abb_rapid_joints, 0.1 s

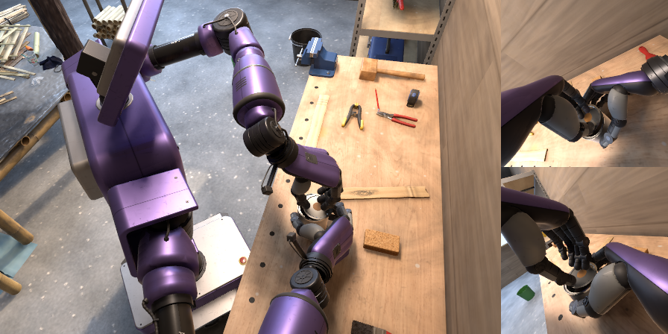R joints 83 107 -107 140 127 -5 11, 494 -369 80, 12 86 -50, 99 -14 0, 96, tips 27 20 218, 36 140 220, 7 144 219, -22 142 213, -48 156 191. L joints 111 -19 -91 92 68 -81 90, 490 -378 148, 0 0 -100, -90 43 0, 28, tips 26 -55 217, 36 -113 219, 7 -105 219, -22 -109 213, -48 -113 191. Torso joints 412. Camera 98 -839 1086, 23 58 -78, 89 -46 -8
T_ROB_R: MoveAbsJ [82.8,106.9,-107.2,140.0,127.5,-5.1,11.1], vmax, fine, tool0;
T_ROB_R: g_MoveTo 95.9;
T_ROB_R: Set_thumb [26.8,19.7,217.8];
T_ROB_R: Set_index [36.4,139.8,219.6];
T_ROB_R: Set_middle [7.0,143.7,219.3];
T_ROB_R: Set_ring [-21.8,142.4,212.8];
T_ROB_R: Set_little [-48.3,155.8,191.3];
T_ROB_L: MoveAbsJ [110.5,-19.4,-91.1,92.4,67.5,-81.3,90.4], vmax, fine, tool0;
T_ROB_L: g_MoveTo 27.6;
T_ROB_L: Set_thumb [26.4,-55.1,217.3];
T_ROB_L: Set_index [36.4,-112.5,219.5];
T_ROB_L: Set_middle [6.8,-105.4,219.2];
T_ROB_L: Set_ring [-21.5,-109.4,213.0];
T_ROB_L: Set_little [-48.5,-113.2,191.1];
Set_torso [412.4];

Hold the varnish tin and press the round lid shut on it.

T_ROB_R: MoveAbsJ [83.2,106.9,-107.6,140.0,127.7,-5.2,11.0], vmax, fine, tool0;
T_ROB_R: g_MoveTo 81.3;
T_ROB_R: Set_thumb [27.2,48.1,214.9];
T_ROB_R: Set_index [36.1,122.5,218.2];
T_ROB_R: Set_middle [7.7,133.9,217.6];
T_ROB_R: Set_ring [-21.5,137.7,212.1];
T_ROB_R: Set_little [-48.3,156.3,190.7];
T_ROB_L: g_MoveTo 20.8;
T_ROB_L: Set_thumb [26.4,-58.2,217.3];
T_ROB_L: Set_index [36.4,-107.5,219.5];
T_ROB_L: Set_middle [6.9,-100.4,219.2];
T_ROB_L: Set_ring [-21.5,-104.4,213.0];
T_ROB_L: Set_little [-48.5,-108.2,191.0];
